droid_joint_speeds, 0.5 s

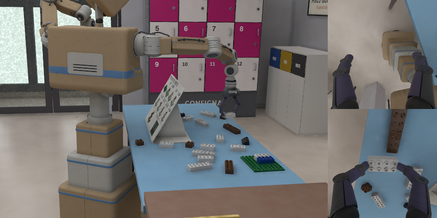R joints 92 58 -117 55 -68 15 -47, 390 -579 75, 0 0 -100, -72 69 0, 56, tips 0 -36 145, 0 37 146. L joints 146 32 -125 129 -60 33 -88, 309 239 295, 0 0 -100, 0 -100 0, 126, tips 0 75 146, 0 -74 147. Torso joints 482. Base. Camera -1717 -1011 629, 90 35 -24, 36 -93 1

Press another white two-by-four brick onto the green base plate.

[0.01, 0.02, 0.01, 0.05, 0.00, -0.03, 0.02, 0.67, 0.000, 0.000, 0.000, 0.000, 0.000, 0.000, 0.00, 0.00, 0.00, 0.01, 0.00, 0.00, 0.00, 0.00, 0.000, 0.000, 0.000, 0.000, 0.000, 0.000, 0.000, -0.161, -0.098, -0.127]
